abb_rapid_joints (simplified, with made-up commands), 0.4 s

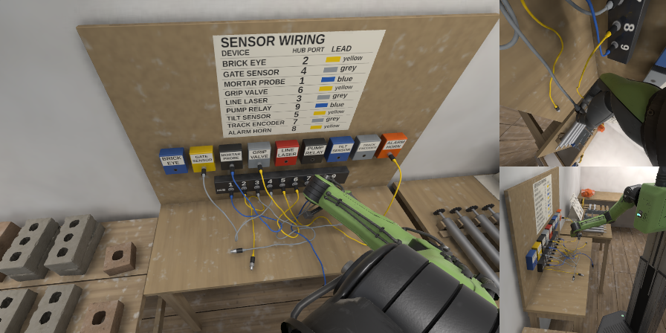R joints -9 47 92 -104 17, 244 -566 970, -81 -36 -46, 56 -70 -44, 3, tips 14 34 124, 16 60 125, 7 45 62, -10 43 55. Torso joints 868. Base. Head -34 46. Camera 117 -46 1625, 58 -39 -72, -56 -83 0
MoveAbsJ [-9.2,46.6,91.8,-103.6,16.6], v10, fine, tool0;
g_MoveTo 3.1;
Set_thumb [14.2,34.4,123.7];
Set_index [15.7,59.6,124.8];
Set_middle [6.8,45.4,62.2];
Set_ring [-10.0,43.2,55.4];
Set_torso [868.2];
Set_base [0.0,0.0,0.0];
Set_head [-34.3,45.8];

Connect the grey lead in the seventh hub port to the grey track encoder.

MoveAbsJ [-8.0,48.3,91.2,-101.4,0.9], v80, fine, tool0;
g_MoveTo 0.0;
Set_thumb [16.2,49.5,118.6];
Set_index [18.1,44.7,119.1];
Set_middle [6.7,45.0,62.7];
Set_ring [-10.0,42.8,55.8];
